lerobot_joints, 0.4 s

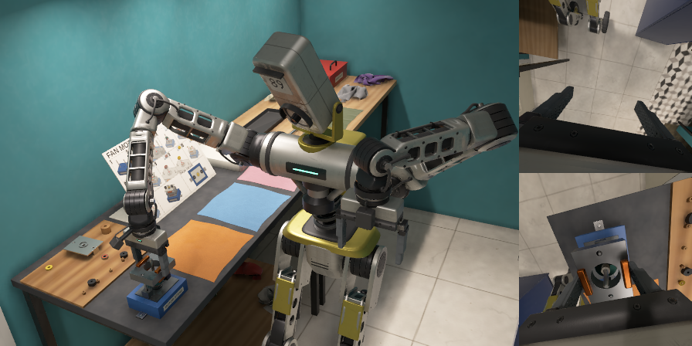R joints -40 135 18 107 -62 55 28, 413 -320 113, -2 0 -100, 5 -100 0, 78. L joints -16 134 36 107 134 -89 37, 364 269 335, 0 0 -100, 0 100 0, 110. Torso joints 428. Base. Camera 1169 538 970, -74 -48 -47, -51 86 -7
{"right_j1.pos": -40.3, "right_j2.pos": 134.5, "right_j3.pos": 18.5, "right_j4.pos": 107.3, "right_j5.pos": -61.6, "right_j6.pos": 55.3, "right_j7.pos": 28.3, "right_grip.pos": 71, "left_j1.pos": -15.7, "left_j2.pos": 133.6, "left_j3.pos": 35.8, "left_j4.pos": 106.7, "left_j5.pos": 133.6, "left_j6.pos": -89.3, "left_j7.pos": 36.6, "left_grip.pos": 100, "t1.pos": 428.2, "forward.pos": 0.0, "left.pos": 0.0, "turn_left.pos": 0.0}

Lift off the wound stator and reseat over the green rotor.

{"right_j1.pos": -41.9, "right_j2.pos": 134.7, "right_j3.pos": 18.3, "right_j4.pos": 107.2, "right_j5.pos": -62.3, "right_j6.pos": 53.7, "right_j7.pos": 28.6, "right_grip.pos": 61, "left_j1.pos": -15.7, "left_j2.pos": 133.5, "left_j3.pos": 35.8, "left_j4.pos": 106.8, "left_j5.pos": 133.6, "left_j6.pos": -89.3, "left_j7.pos": 36.6, "left_grip.pos": 100, "t1.pos": 428.4, "forward.pos": 0.1, "left.pos": 0.0, "turn_left.pos": 0.0}
